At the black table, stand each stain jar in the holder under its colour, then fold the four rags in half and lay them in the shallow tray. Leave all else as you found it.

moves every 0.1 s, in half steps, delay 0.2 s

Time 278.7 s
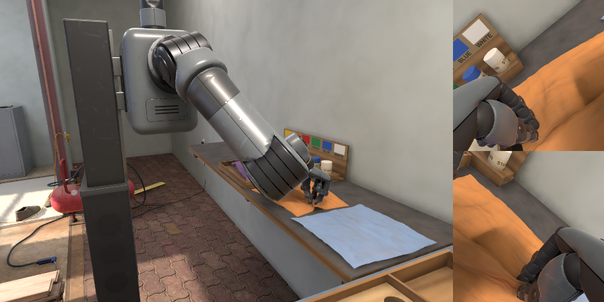C514 R572595467501600500593499536000t516534623i524548624m506547623r486543556e522537371 L557596511499600499407499463000t516457624i524446625m506448625r487460566e482507565

R500486500 L498490499t501539500i504461500m500460500
R500482500 L496488500t500534498i503469498
R502480501 L496488498i502482497m500479497
R502482501499500502500 L496488498
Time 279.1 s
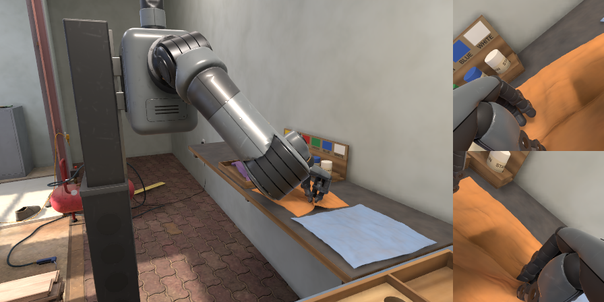C514 R572593467501600500593499536000t516534623i524548624m506547623r486543556e522537371 L557594511499600499407499463052t517487626i527417627m506419627r487460567e482507565

R500488500 L496490498
R500492500 L498494499500502500500m500499500
hold
hold
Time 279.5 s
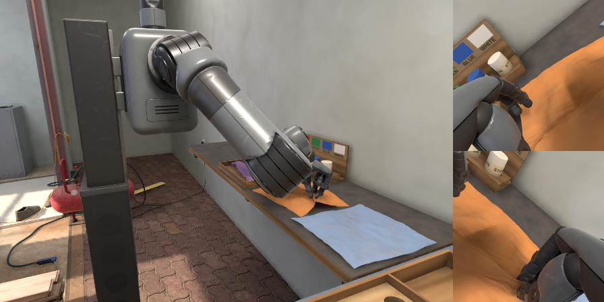C514 R572590467500600500593500536000t516534623i524548624m506547623r486543556e523536371 L556592510499600499407499463079t516501623i528405625m506405624r487460567e482506566

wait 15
L500504500
L499508497
L500512496
L500516496501498498500
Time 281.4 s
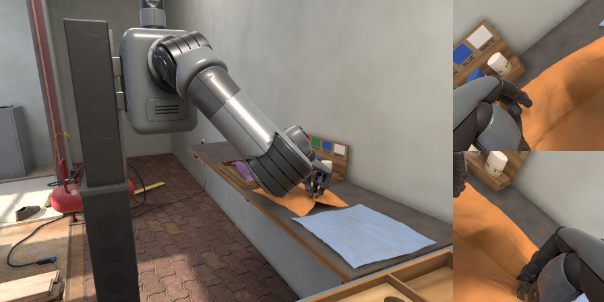C514 R572590467500600500593500536000t516534623i524548624m506547623r486543556e523536371 L556592510499600499407499463080t516501623i528405625m506405624r487460567e482506566

L500518496e507508492
L501518498
L500516500
L498516499
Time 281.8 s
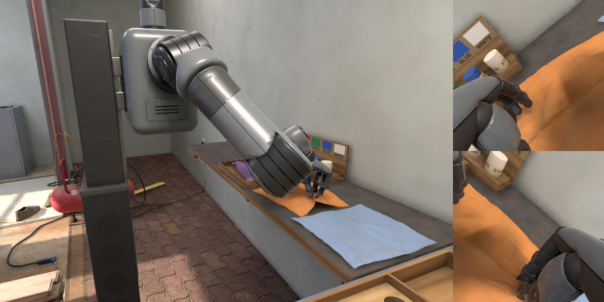C514 R572590467500600500593500536000t516534623i524548624m506547623r486543556e523536371 L556596509500600500407500463080t516501623i528405625m506405624r487460567e482508565

R500498500 L500512500
L500508500
L500504500
hold
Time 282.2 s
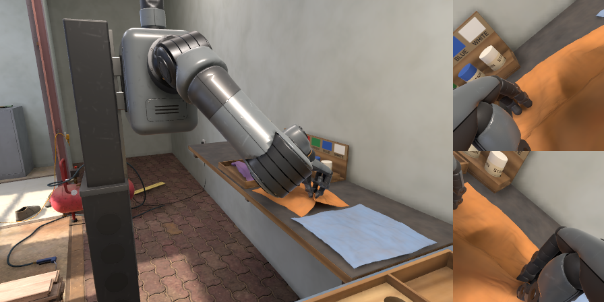C514 R572590467500600500593500536000t516534623i524548624m506547623r486543556e523536371 L556599509500600500407500463080t516501623i528405625m506405624r487460567e483510564

hold
Lt500493500i499505500m500505500
hold
Li499505500m500505500
Lt500494500i500505500m500505500
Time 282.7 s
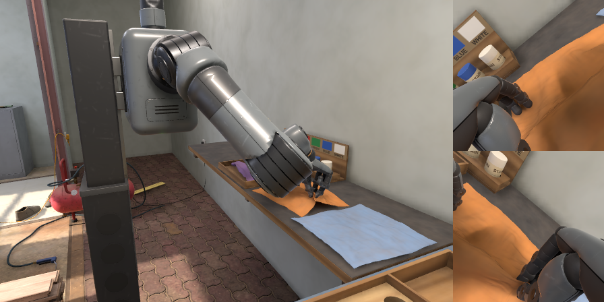C514 R572589467500600500593500536000t516534623i524548624m506547623r486543556e523536371 L556599509500600500407500463075t516498623i528408625m506406624r487460567e483510564

Lt500494500i499505500m500505500
Lt500494500i500505500m500505500
Lt500495500i500505500m500505500
Lt500496500i500505500m500505500
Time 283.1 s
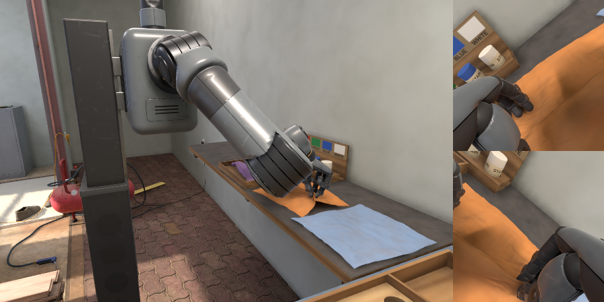C514 R572589467500600500593500536000t516535623i524548624m506547623r486543556e523536371 L556599509500600500407500463062t516491623i527414625m506411624r487460567e483510564

Lt500496500i500505500m500505500
Lt500496500i500505500m500505500
Lt500496500i500505500m500505500
Li500505500m500505500
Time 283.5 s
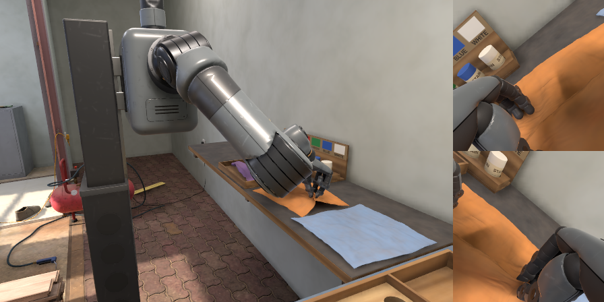C514 R572589467500600500593500536000t516534623i524548624m506546623r486543556e523536371 L556599509500600500407500463053t516486623i527420625m506414624r487460567e483510564

Lt500497500i500505500m500505500
Lt500497500i500505500m500505500
Lt500497500i500505500m500505500
Lt500497500i500505500m500505500
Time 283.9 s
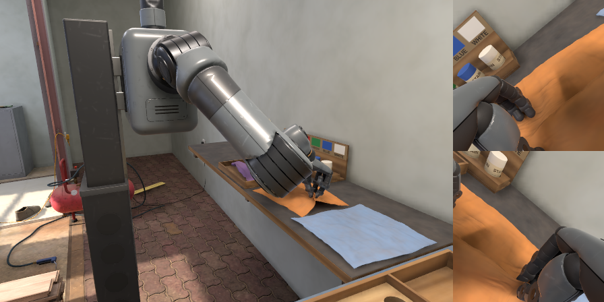C514 R572589467500600500593500536000t516534623i524548624m506547623r486543556e523536371 L556599509500600500407500463043t517482623i526426625m506419625r487460567e483510564

Lt500497500i500505500m500505500
Lt500497500i500505500m500505500
Lt500497500i500505500m500505500
Lt500497500i500505500m500505500
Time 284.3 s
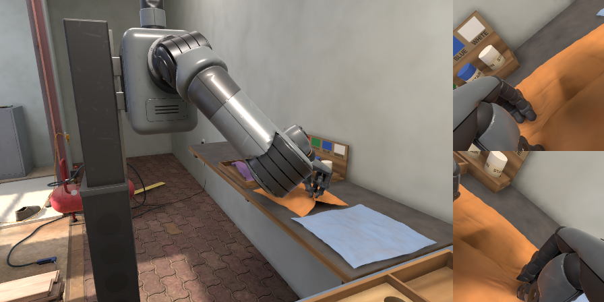C514 R572589467500600500593500536000t516534623i524548624m506547623r486543556e523536371 L556599509500600500407500463036t517480623i525432625m506422625r487460567e483510564

Lt500496500i500505500m500505500
Li500505500m500506500
Lt500496500i500505500m500506500
Lt500496500i500505500m500506499
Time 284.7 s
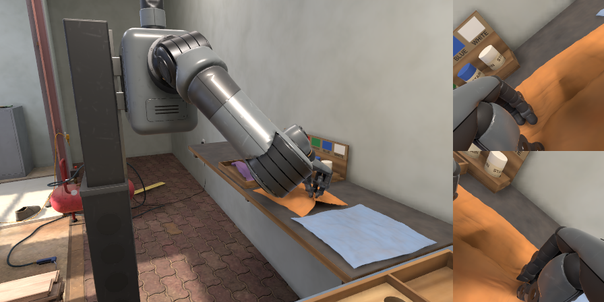C514 R572589467500600500593500536000t516534623i524548624m506547623r486543556e523536371 L556599509500600500407500463028t517476623i525438625m506425625r487460567e483510564

Lt500496500i499505500m500506499
Lt500496500i499505500m500506499
Lt500496500i499506500m500505500
Lt500496500i499507499m500504500
